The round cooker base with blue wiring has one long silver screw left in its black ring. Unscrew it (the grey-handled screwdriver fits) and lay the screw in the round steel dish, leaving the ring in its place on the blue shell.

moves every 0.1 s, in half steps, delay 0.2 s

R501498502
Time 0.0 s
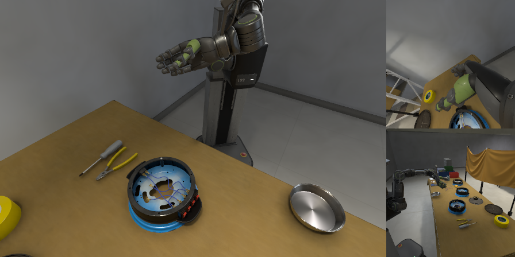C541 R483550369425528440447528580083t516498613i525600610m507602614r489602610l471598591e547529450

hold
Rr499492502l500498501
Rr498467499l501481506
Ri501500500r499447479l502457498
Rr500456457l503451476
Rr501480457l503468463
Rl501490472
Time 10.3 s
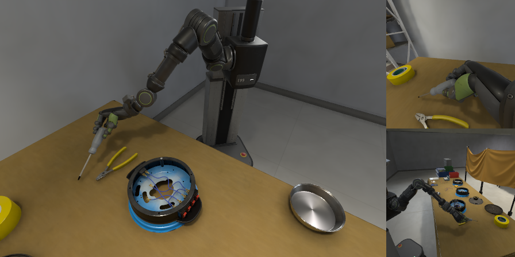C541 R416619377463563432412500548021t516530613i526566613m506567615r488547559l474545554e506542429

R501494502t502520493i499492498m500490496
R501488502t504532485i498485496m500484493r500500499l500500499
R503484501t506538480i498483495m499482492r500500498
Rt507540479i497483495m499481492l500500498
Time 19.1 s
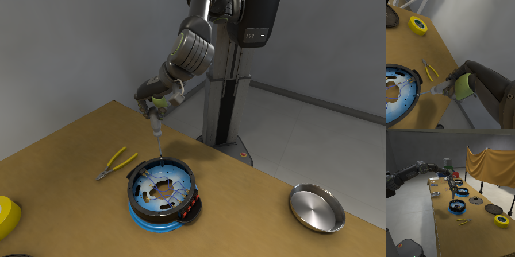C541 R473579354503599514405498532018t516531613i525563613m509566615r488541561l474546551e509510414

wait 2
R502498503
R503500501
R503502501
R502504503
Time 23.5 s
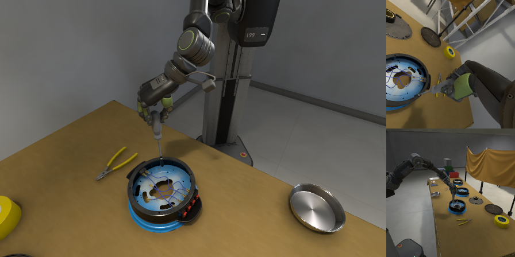C541 R473583353491599512408496462017t523532613i525566613m508564613r488541561l474546551e506496424

R506542506505434497500
R506542506505468497500
hold
hold
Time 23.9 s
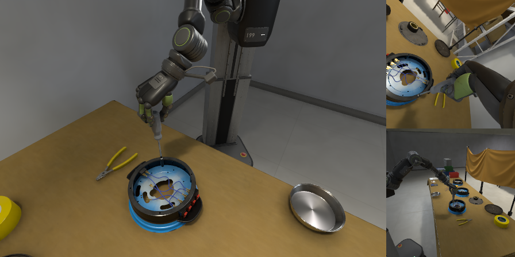C541 R473583353487599508425496434016t524533612i524566613m508564613r488541561l474546551e502492429

R508538502506462498500
R511536502506426498500e471496525
R512536504504410500500
R510534505504416500500
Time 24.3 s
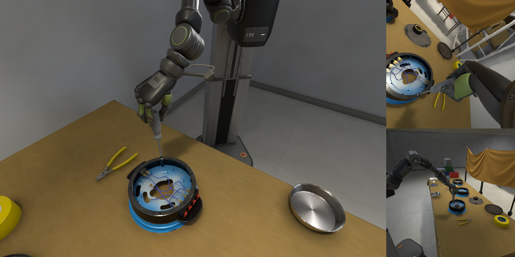C541 R473583353487599507432496427016t524533612i524566613m508565613r488541561l474546551e501492431

R510532505504434500500
R509532506504462500500
hold
hold
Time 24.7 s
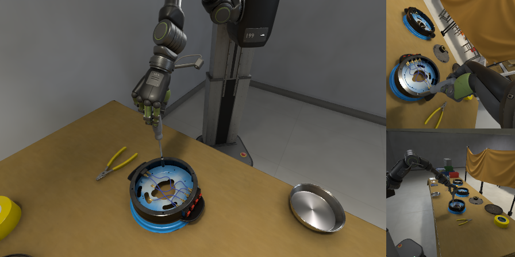C541 R474582353484599499479496402017t524533612i524566613m508565614r488541561l474546551e491492440

hold
hold
R502532503506520498500
R502530503506536498500
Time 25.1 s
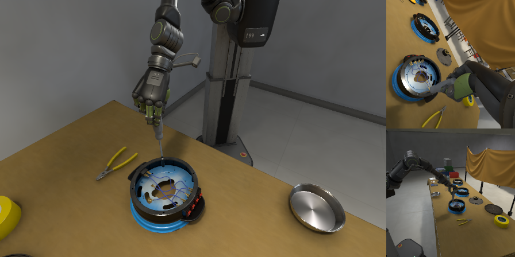C541 R474582353484599498484496401017t524533612i524566613m508565614r488541561l474546551e489493441

R504526502504536500500
R504522502504522500500
R503518505
R503516505
